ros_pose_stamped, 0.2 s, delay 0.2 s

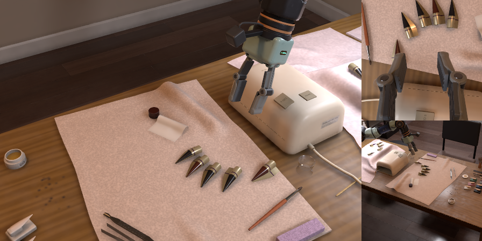R 429 214 152, 38 7 -92, 14 -99 -2, 41. Base. Camera 880 713 650, -40 -66 -64, -85 52 0
pose: {position: {x: 0.4290, y: 0.2135, z: 0.1517}, orientation: {x: -0.978, y: -0.066, z: -0.194, w: 0.025}}
gripper: {position: 0.0408}
base: {forward: 0.0000, left: 0.0000, turn_left: 0.000}

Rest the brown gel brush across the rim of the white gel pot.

pose: {position: {x: 0.4216, y: 0.3020, z: 0.1184}, orientation: {x: -0.935, y: -0.076, z: -0.346, w: 0.033}}
gripper: {position: 0.0176}
